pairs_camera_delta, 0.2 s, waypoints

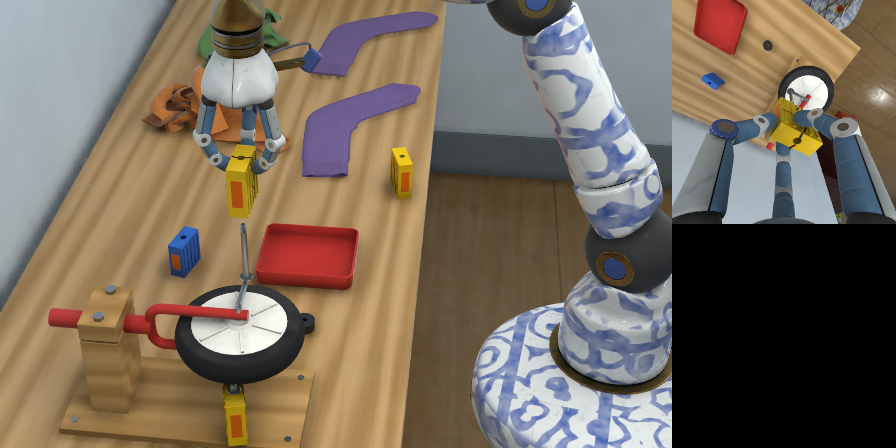R -112 -82 1367, -1 81 59, -13 59 -80, 24, tips 0 -17 146, 19 11 146, -19 10 146. Base. Camera 1091, 0 -81 -58

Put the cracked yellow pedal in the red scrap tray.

position x=+9 y=-22 z=+21 rotation rx=+0.0 ry=+1.7 rz=+1.2 grip=-15 thumb thumb_x=+0 thumb_y=+9 thumb_z=-4 index index_x=-15 index_y=-6 index_z=-7 middle middle_x=+16 middle_y=-6 middle_z=-7 | base forward=+0 left=+0 turn_left=+0.0
